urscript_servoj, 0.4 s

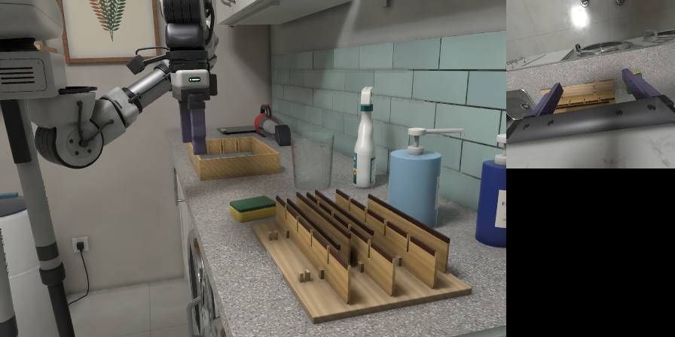R joints -30 114 58 127 52 99 74, 462 -210 1123, 0 0 -100, 0 100 0, 110. Torso joints 629. Base. Camera 350 -919 1248, 29 93 -24, 95 -30 -3
servoj([-0.5278, 1.9823, 1.0129, 2.2089, 0.9054, 1.7230, 1.2888])
rq_move(0)
set_torso([0.629])
set_base([0.000, 0.000, 0.0000])

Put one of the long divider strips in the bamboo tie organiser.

servoj([-0.5264, 1.9845, 1.0114, 2.2096, 0.9036, 1.7224, 1.2858])
set_base([0.081, 0.047, -0.0345])
